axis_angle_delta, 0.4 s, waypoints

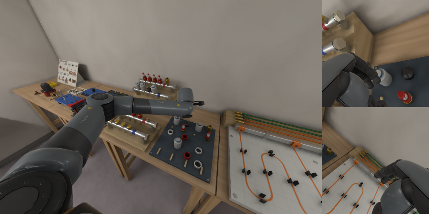R 402 -365 403, -1 0 -100, 100 0 -1, 96, tips 17 -13 122, 29 106 123, 6 107 125, -18 107 121. L 663 113 119, -9 -4 -100, -90 -44 10, 33, tips 17 -22 123, 26 -71 125, 6 -72 125, -13 -40 67. Base. Head 22 36. Camera 132 33 576, 75 30 -58, 37 -93 0

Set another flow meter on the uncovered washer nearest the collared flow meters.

right position: 0.0 0.0 0.0
left position: 0.5 -3.1 -2.4; rotation: -0.01 0.10 1.00 4.2; gripper: 3.5; thumb: 0.0 0.0 0.0; index: 0.0 0.0 0.0; middle: 0.0 0.0 0.0; ring: 0.0 0.0 0.0
base: 0.0 0.0 0.0
